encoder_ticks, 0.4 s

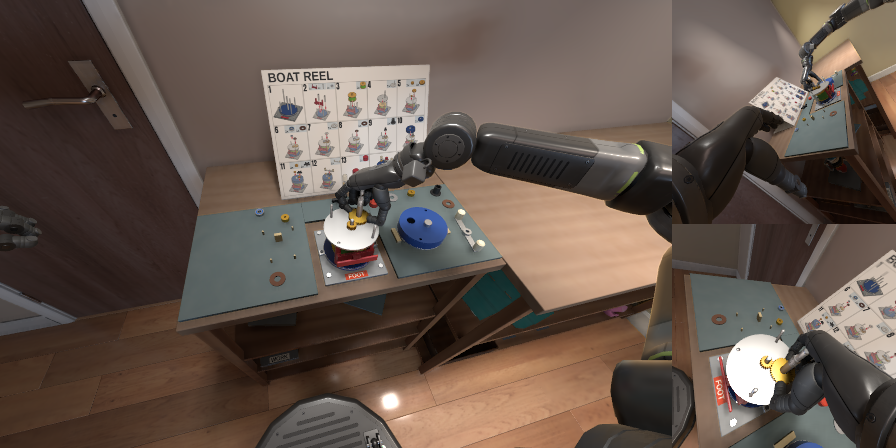R joints 112 59 -102 112 103 -48 7, 476 -154 84, -15 15 -98, 70 71 0, 21, tips 17 22 107, 17 70 108, 6 45 63, -10 43 56, -22 42 51. L joints 88 100 -71 108 154 -62 -68, 389 345 186, 21 -45 -87, -37 78 -50, 96, tips 15 12 123, 21 -106 124, 4 -106 125, -13 -107 122, -28 -104 102. Torso joints 181. Base. Head -13 40. Camera 157 -18 459, 63 -17 -76, -22 -97 4
3324,2718,885,3318,3224,1499,2130,21,17,22,107,17,70,108,6,45,63,-10,43,56,-22,42,51,3053,3184,1239,3282,3797,1342,1271,96,15,12,123,21,-106,124,4,-106,125,-13,-107,122,-28,-104,102,181,0,0,2048,1900,2503

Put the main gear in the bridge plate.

3323,2717,885,3316,3223,1500,2129,23,17,20,107,17,71,108,6,45,63,-10,43,56,-22,42,51,3053,3183,1239,3282,3798,1342,1271,96,15,12,123,21,-106,124,4,-106,125,-13,-107,122,-28,-104,102,181,0,0,2048,1898,2502
